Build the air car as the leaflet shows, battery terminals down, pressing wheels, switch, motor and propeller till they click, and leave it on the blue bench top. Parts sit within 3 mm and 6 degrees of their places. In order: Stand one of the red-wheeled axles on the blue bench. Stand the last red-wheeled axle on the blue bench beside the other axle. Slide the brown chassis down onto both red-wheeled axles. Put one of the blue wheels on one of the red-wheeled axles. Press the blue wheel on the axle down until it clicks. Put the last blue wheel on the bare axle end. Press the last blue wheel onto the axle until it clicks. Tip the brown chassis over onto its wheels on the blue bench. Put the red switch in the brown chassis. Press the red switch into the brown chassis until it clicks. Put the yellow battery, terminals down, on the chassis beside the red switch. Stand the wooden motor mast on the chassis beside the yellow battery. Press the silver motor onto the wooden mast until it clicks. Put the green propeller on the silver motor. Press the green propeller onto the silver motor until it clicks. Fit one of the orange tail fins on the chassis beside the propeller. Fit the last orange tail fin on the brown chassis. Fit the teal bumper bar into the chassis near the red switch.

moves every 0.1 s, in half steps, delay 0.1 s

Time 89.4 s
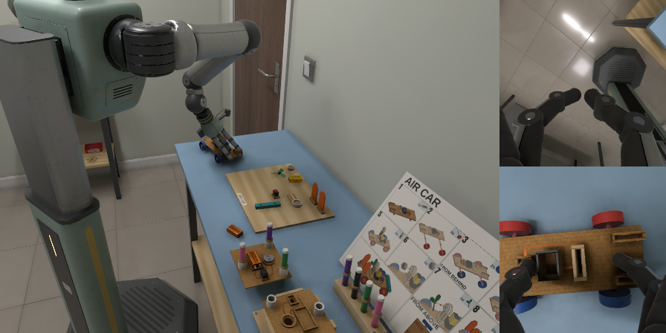C531 R480674577539589525556499417087t500437642i523602630m500541647r477602629e499559534 L362587623500600499580500440003t500511645i523399631m500491646r477399631e305493578

hold
hold
hold
hold
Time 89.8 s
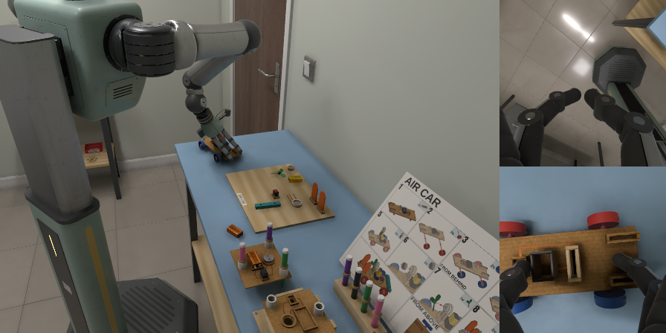C531 R480674577539589525556499417092t500432642i523602630m500541647r477602629e499559534 L362587623500600499580500440003t500511645i523399631m500491646r477399631e305493578

hold
hold
hold
hold
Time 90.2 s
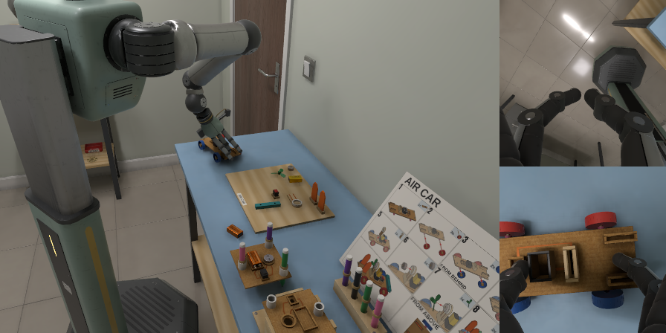C531 R480674577539589525556499417093t500431642i523602630m500541647r477602629e499559534 L362587623500600499580500440003t500511645i523399631m500491646r477399631e305493578

hold
hold
Rt500503501
R497490495t500516503i500501499m500496500
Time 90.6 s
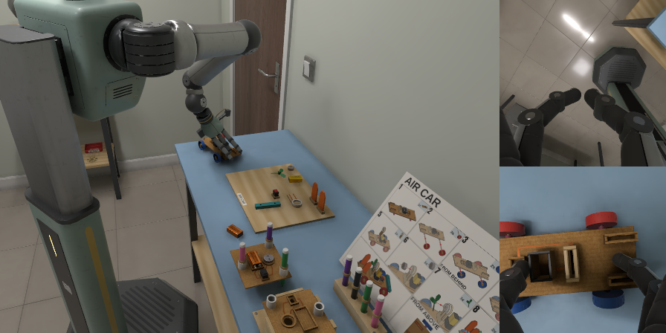C531 R480674577539589525556499417093t500431642i523602630m500541647r477602629e499559534 L362587623500600499580500440003t500511645i523399631m500491646r477399631e305493578

R492478490t500519503m500493500
R488462482501500502500t500519502m500490500
R491454468499502503500t500514501m500489500
R519468444496504509500t500510501m500488500
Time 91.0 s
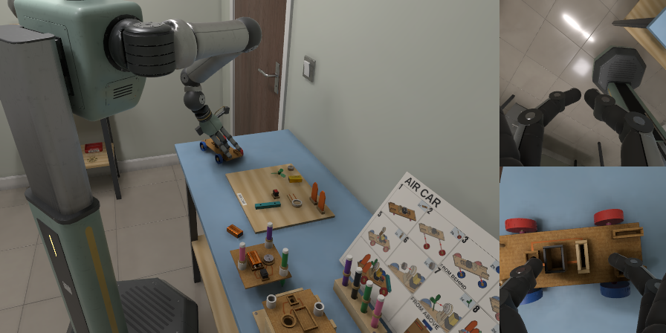C531 R479669576538589526556499417071t500447644i523601631m500535647r477602629e500557533 L362587623500600499580500440003t500511645i523399631m500491646r477399631e305493578

R553490423493508513500t500509500m500495499
R571502410493510516500t500509500m500495500
R576504405491510517500t500509500e596508380
R572504407491510517500t500510500e586514370
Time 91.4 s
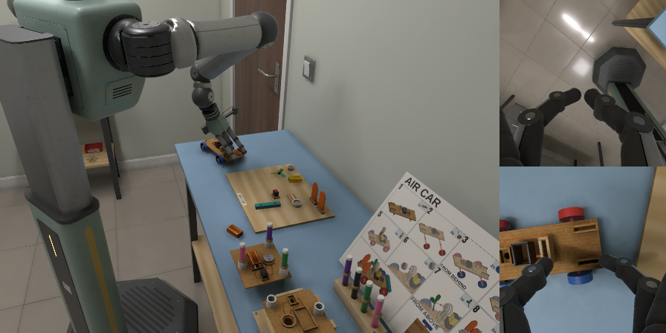C531 R487666561532593520552500415050t500458645i523601631m500526646r477602629e514552520 L362587623500600499580500440003t500511645i523399631m500491646r477399631e305493578

R572506407491510517500t500511500e575518358
R569506407492510518500t500512500e560510352
R574504406493510516500t500505499i500501499m500490497r500499501e547504353
R574504406493510516500t500501500m500500499r500501500e528512352
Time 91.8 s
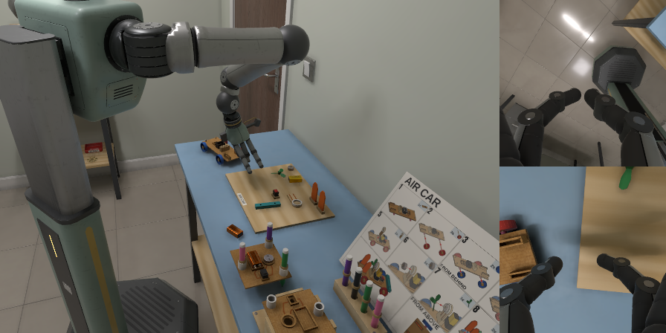C531 R502667540521597512545501411037t500469645i523601631m500524647r477602629e530555489 L362587623500600499580500440003t500511645i523399631m500491646r477399631e305494578

R572504407491510517500t500502500i500502498m500502500e512510365
R574506406491510517500t500503500
R571506413493508516500i500503497
R561504420493508513500
